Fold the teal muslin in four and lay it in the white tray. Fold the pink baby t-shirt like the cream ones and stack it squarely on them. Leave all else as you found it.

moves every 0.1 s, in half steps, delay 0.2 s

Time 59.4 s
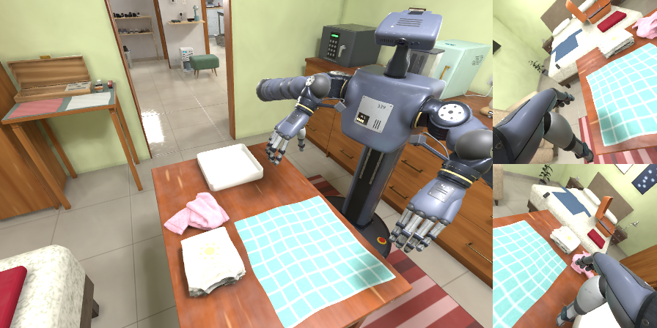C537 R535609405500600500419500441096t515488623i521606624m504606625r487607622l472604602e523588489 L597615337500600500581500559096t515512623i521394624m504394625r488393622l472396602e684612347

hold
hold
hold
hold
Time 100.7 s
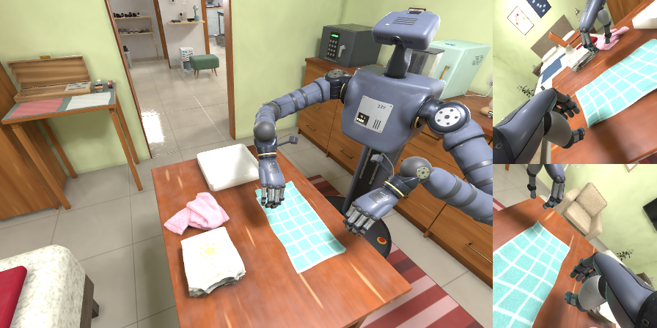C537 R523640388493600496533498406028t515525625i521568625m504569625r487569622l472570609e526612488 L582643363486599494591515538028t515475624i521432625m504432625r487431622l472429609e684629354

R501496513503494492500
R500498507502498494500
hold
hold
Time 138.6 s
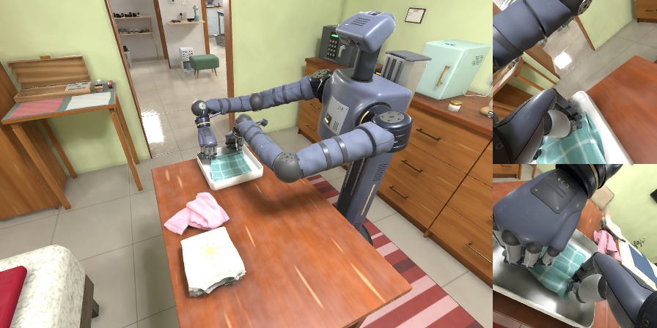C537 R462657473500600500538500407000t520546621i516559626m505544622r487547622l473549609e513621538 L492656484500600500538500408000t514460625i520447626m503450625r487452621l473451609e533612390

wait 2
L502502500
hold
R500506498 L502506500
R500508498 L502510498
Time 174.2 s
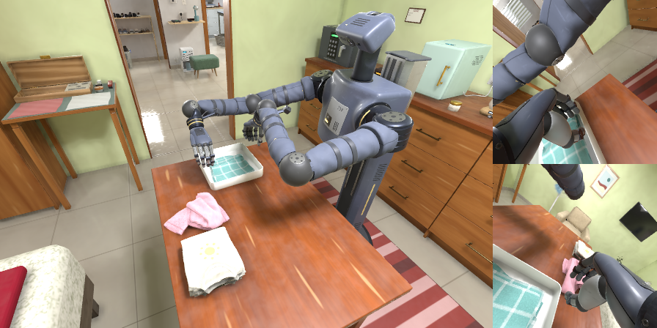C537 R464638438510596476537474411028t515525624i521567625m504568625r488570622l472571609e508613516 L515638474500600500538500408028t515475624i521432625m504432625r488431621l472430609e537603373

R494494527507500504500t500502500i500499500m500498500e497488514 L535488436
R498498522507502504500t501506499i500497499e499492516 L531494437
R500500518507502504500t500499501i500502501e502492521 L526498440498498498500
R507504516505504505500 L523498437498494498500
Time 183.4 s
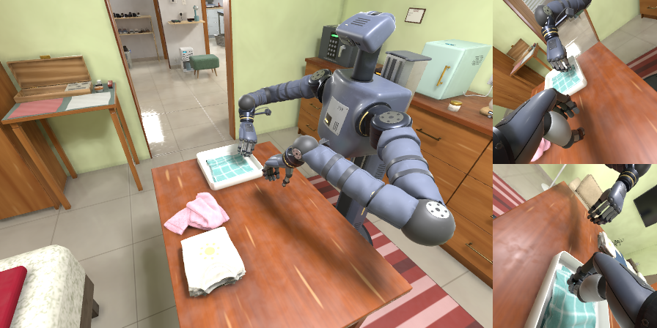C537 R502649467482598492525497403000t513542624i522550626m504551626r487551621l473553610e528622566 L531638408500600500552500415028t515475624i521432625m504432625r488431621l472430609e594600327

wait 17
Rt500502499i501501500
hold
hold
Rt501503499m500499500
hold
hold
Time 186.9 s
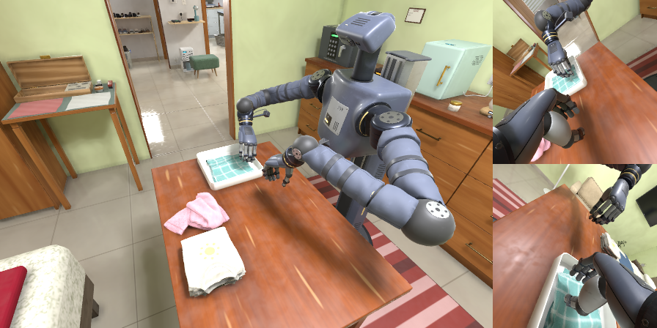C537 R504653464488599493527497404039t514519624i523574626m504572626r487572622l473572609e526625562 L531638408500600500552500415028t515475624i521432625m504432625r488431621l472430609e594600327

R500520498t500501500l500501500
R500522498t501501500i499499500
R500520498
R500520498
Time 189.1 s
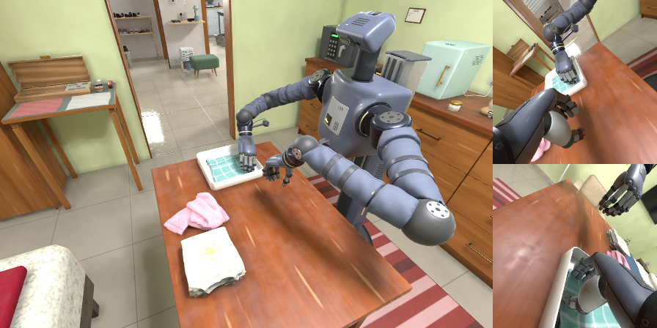C537 R504664463489599494526497404038t515520624i521573625m504573626r487574622l473576609e528629561 L531638408500600500552500415028t515475624i521432625m504432625r488431621l472430609e594600327

hold
Rt500501500
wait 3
Rt500506500i500495500m500494500r500495500l500495500
R500508500
Ri500494500m500494500r500495500l500495500
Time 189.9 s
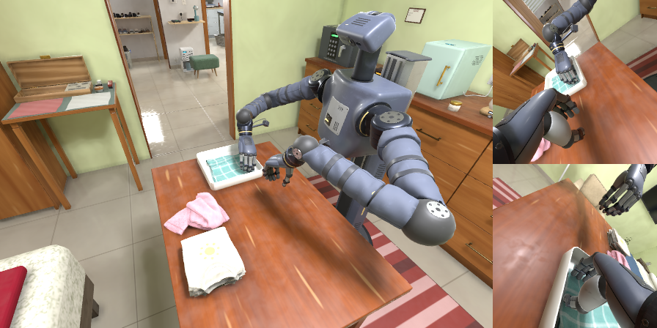C537 R504664463489599494526497404036t515521625i521572626m504572626r487573622l473575609e528629561 L531638408500600500552500415028t515475624i521432625m504432625r488431621l472430609e594600327

Rt501505500i500494500m500494500r500495500l500495500
R500510502t501505500i500494500m500494500r500495500l500495500
Rt501505500i500494500m500494500r500495500l500495500
Rt501506500i500494500m500494500r500495500l500495500
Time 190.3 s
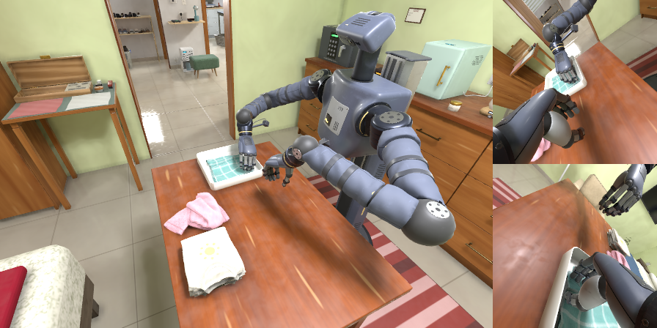C537 R504664463489599494526497404023t514526625i521565626m504564626r487566622l472568609e528629561 L531638408500600500552500415028t515475624i521432625m504432625r488431621l472430609e594600327

Rt501506500i500494500m500494500r500495500l500495500
Rt501506500i500493500m500494500r500495500l500495500
Rt501506499i500493499m500494499r500495500l500495500
R500510502t501506499i500493499m500493499r500495500l500495500
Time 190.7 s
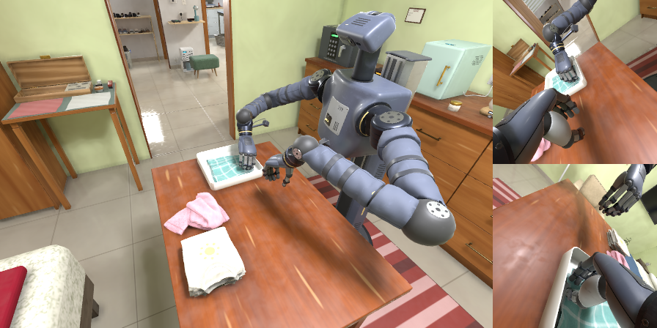C537 R504664463489599494526497404011t514532625i521558626m504557626r487560622l472562609e528629561 L531638408500600500552500415028t515475624i521432625m504432625r488431621l472430609e594600327

Rt501507499i500493499m500494499r500495500l500495500
Rt501502499i500498499m500494499r500495500l500495500
Rt501503499i500497499r500494500l500494500
Rt501508498i500494498m500497498r500493500l500493500
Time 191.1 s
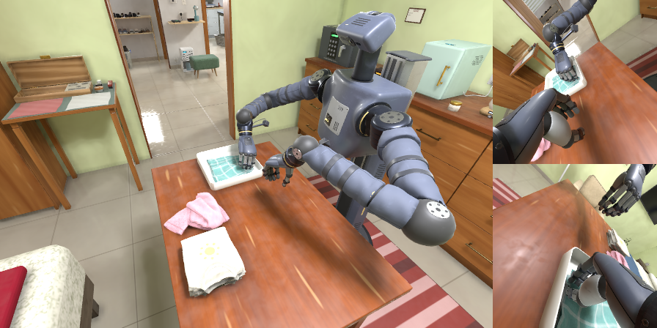C537 R504664462489599493526496404006t514532625i521555626m504552626r487553622l472555609e528629561 L531638408500600500552500415028t515475624i521432625m504432625r488431621l472430609e594600327

Rt501513497i500492498m500497498
hold
hold
hold
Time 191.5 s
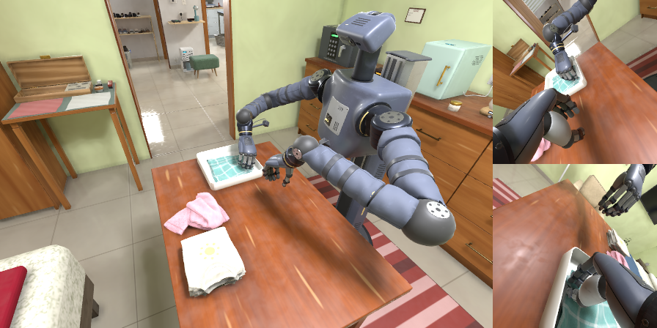C537 R504664462489599493526496404001t514535624i521553626m504551625r487547622l472549609e528629561 L531638408500600500552500415028t515475624i521432625m504432625r488431621l472430609e594600327

hold
Rt502510497
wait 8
R500512502
hold
hold
R499506504t502513496i499492497m501496498
R499500504t503524491i498486495m501493497
R498492502500498498500t505535483i498480491m501490495
R500482502t506535482i498479490
R500476502t506534482m501489494
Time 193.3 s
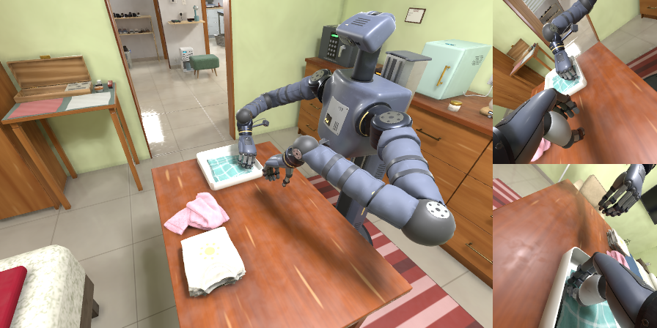C537 R504663463489599494526497404000t514538624i520552626m504551625r487547622l472548609e528629561 L531638408500600500552500415028t515475624i521432625m504432625r488431621l472430609e594600327

R500472502502500500500m501488494
R498472502i498479490
R498472502500500498500
R497474505501500496500t505533483i497477490
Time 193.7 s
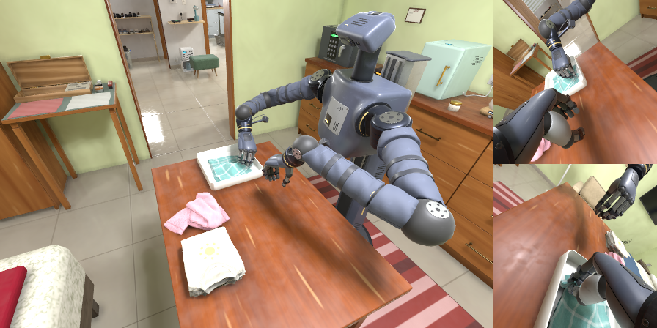C537 R503658463490599494527497404000t515540623i522552626m502549625r487547622l472548609e526626561 L531638408500600500552500415028t515475624i521432625m504432625r488431621l472430609e594600327

R496474507501500496500m503490495
R496476509501500496500m503489495
R494474511t505534482i497477489
R493474513503500496500
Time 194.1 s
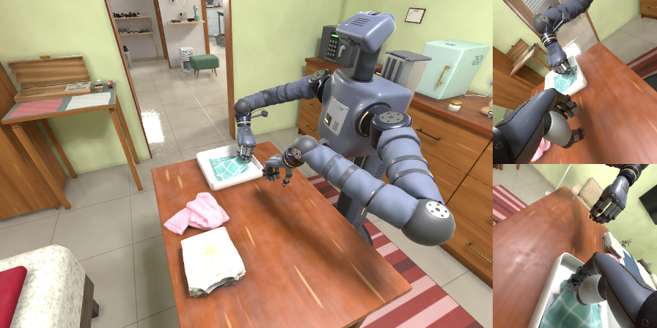C537 R503652464492600495527497404000t515540623i522552626m502548625r487547622l472548609e525624561 L531638408500600500552500415028t515475624i521432625m504432625r488431621l472430609e594600327

R493476515m500488493
R491476516501500496500
R493478517
R493480517500500498500
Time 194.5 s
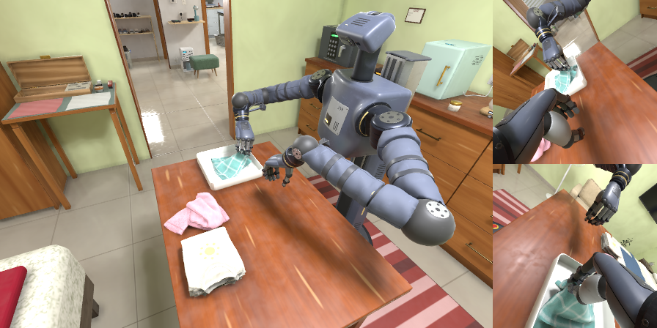C537 R501646467494600496527498404000t515540624i522552626m506549626r487547622l472548609e524621562 L531638408500600500552500415028t515475624i521432625m504432625r488431621l472430609e594600327

R493484515500500498500
R494488511500500498500
R496494507
hold
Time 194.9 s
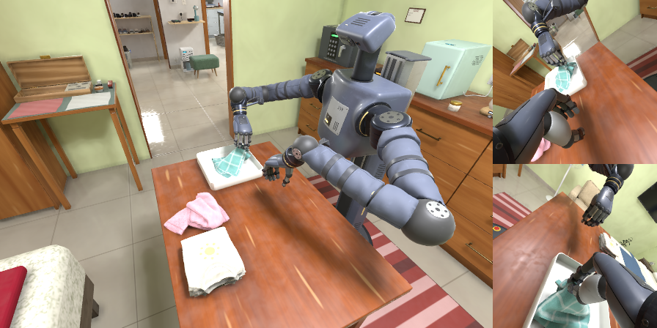C537 R500642471496600496527497404000t516540624i522552626m506549626r487547622l472548609e524619563 L531638408500600500552500415028t515475624i521432625m504432625r488431621l472430609e594600327

hold
R500502500
hold
Lt500505500i500496500m500495500r500495500l500495500
R500496500498498498500 L500498500504502503500t500506500i500494500m500494500r500494500l500493500
R498490500495498497500 L498494500507502504500
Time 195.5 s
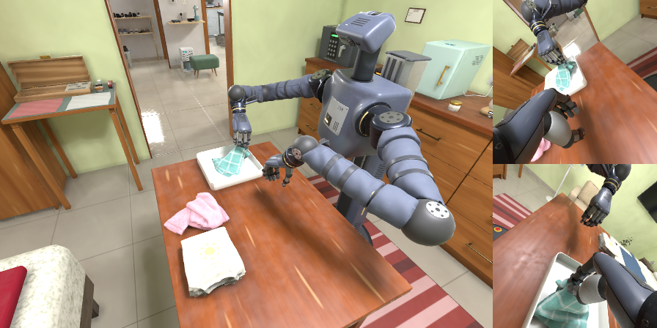C537 R499641471496600496527497404000t516540624i522552626m506549626r487547622l472548609e524619563 L531638408500600500552500415030t515476624i521431625m504431625r488430621l472429609e594600327

R498484500493498496500 L496490497511504504500
R498480500491498496500 L495486497513506507500
R498476498487498495500 L494482499516506509500
R499474496485496493500 L492482498518506510500
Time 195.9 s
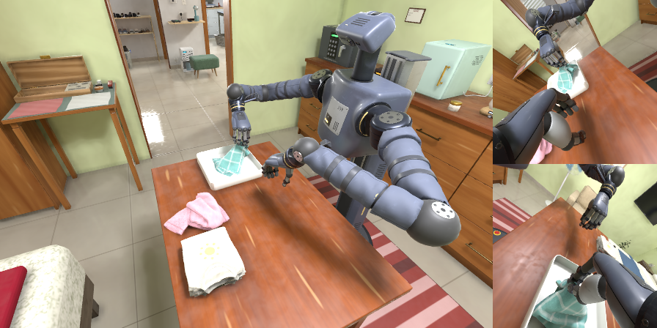C537 R499637471499600491528492405000t516540624i522552626m506549626r487547622l472548609e524619563 L530636408496600507549508413040t515480624i521426625m504426625r488425621l472423609e597600327

R497474493487496493500 L492482498521508508500
R498474491487496493500 L492482498521508508500
R498474489485496493500 L492482500518506510500
R500474490485496493500 L490480500518506510500
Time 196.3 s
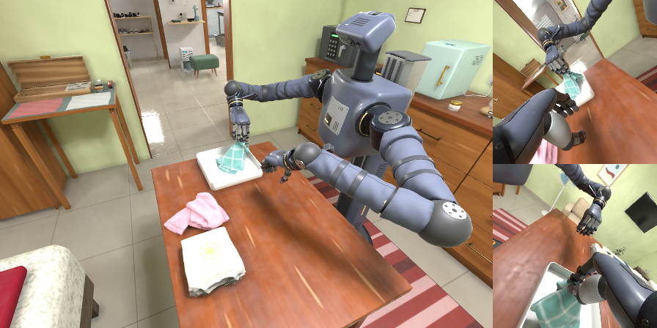C537 R499631469505598481530481407000t516540624i522552626m506549626r487547622l472548609e524619562 L528631408490597522544524413040t515480624i521426625m504426625r488425621l472423609e602600326

R500476490487496493500 L489480502521508508500
R500476490487498493500 L489482502521508508500
R500478488485498495500 L489482502518506510500
R502480488481498494500 L489482502518504510500
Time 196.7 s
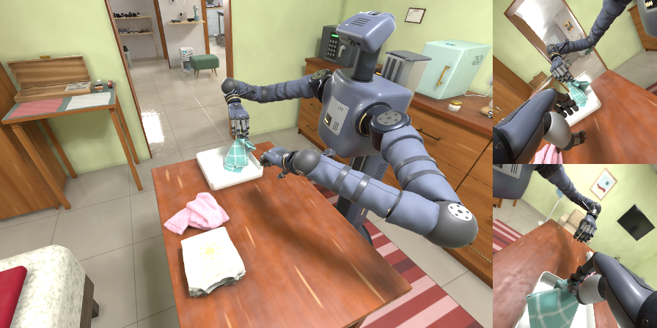C537 R499625467510595471531470410000t516540624i522552626m506549626r487547622l472548609e523620561 L526626409485592536537539416040t515480624i521426625m504426625r488425621l472423609e604600326

R503480486479498492500e499504496 L489482504521502508500
R501480484479498492500 L489482506521500508500
R502480482479498492500 L488482508521500508500
R504482480479498492500 L488482508521500508500
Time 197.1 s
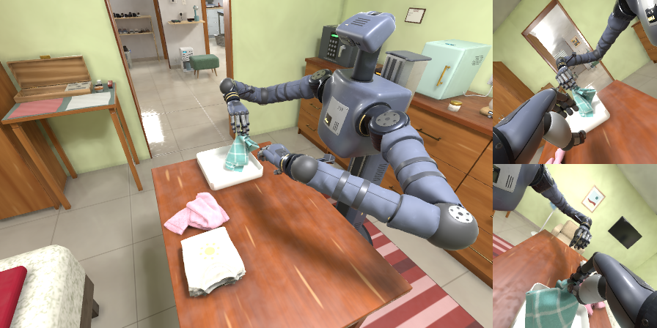C537 R500620463516590458531456416000t516540624i522552626m506549626r487547622l472548609e523622560 L523621411479585549532553422040t515480624i521426625m504426625r488425621l472423609e605602326

R505482476479498492500 L487482512523500509500
R503482474477498493500 L485482513523500509500
R506484473477498491500 L485482513521500508500
R506484471479498492500 L485482515521500508500
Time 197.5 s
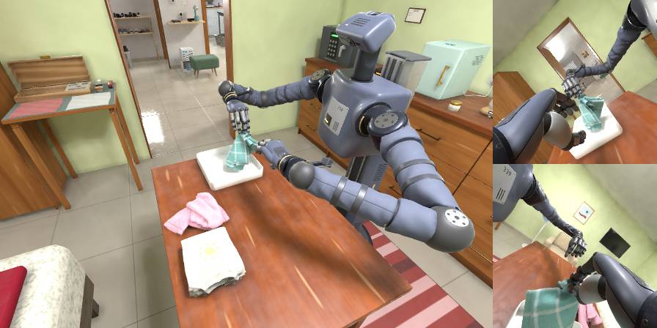C537 R501615458522581445529441425000t516540624i522551626m506549626r487547622l472548609e524627557 L520617413474574562528567431040t515481624i521426625m504426625r488425621l472423609e605605327

R506484469479498492500 L484482517521500508500
R506486469479498494500 L484482517521500508500e484540511
R506488471481498494500 L485484515519500508500e485544513
R505492475485498495500 L487488514515500505500e485538513
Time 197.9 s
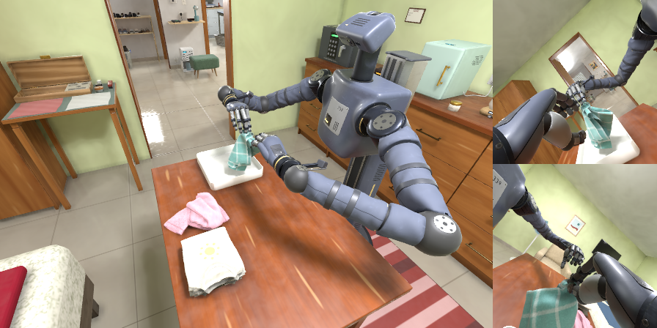C537 R502611451527570434526428435000t515540624i522551626m506549626r487547622l472548609e524632551 L517612417470562572524578442040t515480624i521426625m504426625r488425621l472423609e602612328

R504494480489498496500 L492492511511500504500e487528512
R502496488491500496500 L494496507507500504500
R501498494
L500500502502500500500
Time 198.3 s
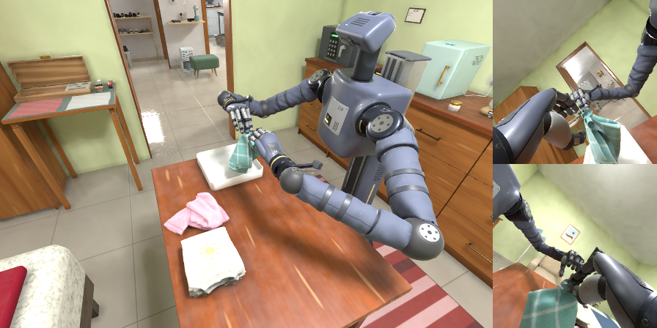C537 R503609446530563428524422442000t515540624i522551626m506549626r487547622l472548609e524635547 L514609419468555577521584449040t515481624i521426625m504426625r488425621l472423609e599619331

hold
hold
hold
hold
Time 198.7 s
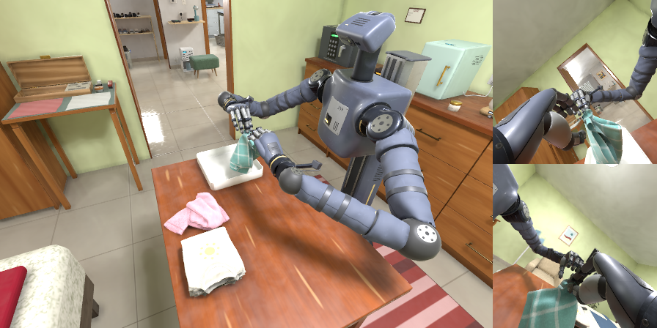C537 R503609446530562428524422443000t515540624i522551626m506549626r487547622l472548609e524636547 L514609420468554578521584450040t515481624i521426625m504426625r488425621l472423609e599620331

hold
hold
hold
hold
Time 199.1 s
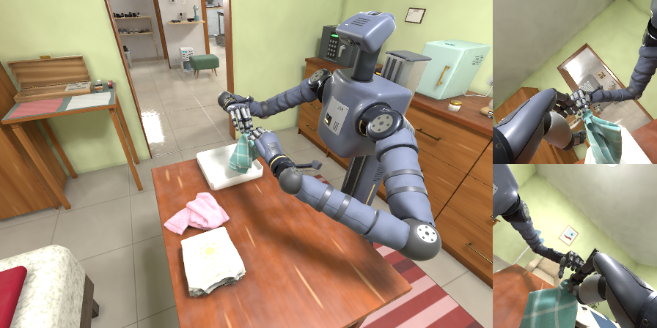C537 R503609446530562428524422443000t515540624i522551626m506549626r487547622l472548609e524636547 L514609420468554578521584450040t515480624i521426625m504426625r488425621l472423609e599620331

hold
hold
hold
hold
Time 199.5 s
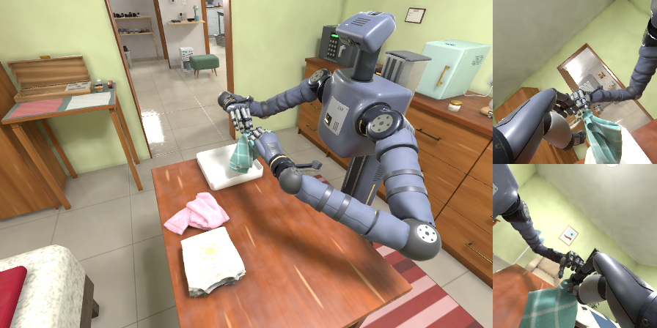C537 R503609446530562428524422443000t515540624i522551626m506549626r487547622l472548609e524636547 L514609420468554578521584450040t515481624i521426625m504426625r488425621l472423609e599619331

hold
hold
L500502500501496496500
L500500500500494492500e505494497
L502500500498490489500
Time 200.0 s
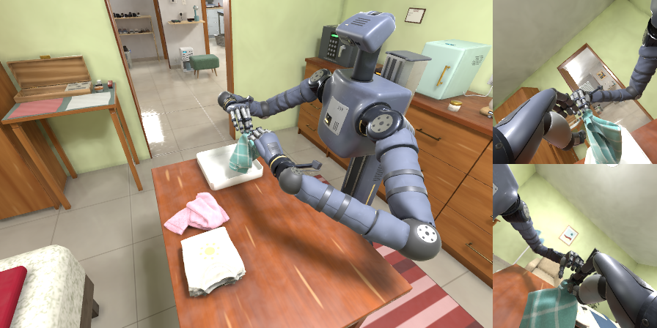C537 R503609446530562428524422443000t515540624i522551626m506549626r487547622l472548609e524636547 L514609420468554578522584451040t515480624i521426625m504426625r488425621l472423609e599619331

L502500500497486485500e509484494
L502500502498484481500
L499498504498482479500
L499498504498482481500
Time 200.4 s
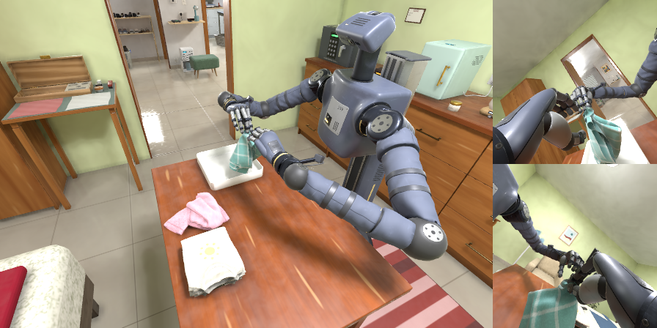C537 R503609446530562428524422443000t515540624i522551626m506549626r487547622l472548609e524636547 L514608420467559574536580452040t515481624i521426625m504426625r488425621l472423609e601617330

L500498502498482481500
L500500502496482479500
L499500504496482479500
L499498504498482479500
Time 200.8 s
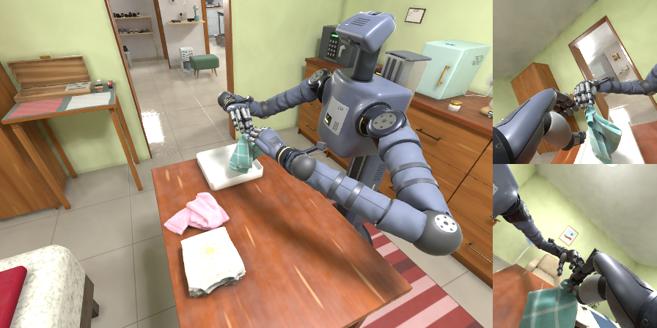C537 R503609446530562428524422443000t515540624i522551626m506549626r487547622l472548609e524636547 L514608420467565568553572456040t515481624i521426625m504426625r488425621l472423609e602606327

L499498504498482479500
L499500504498482479500
L499500506498482479500
L497500505498480479500
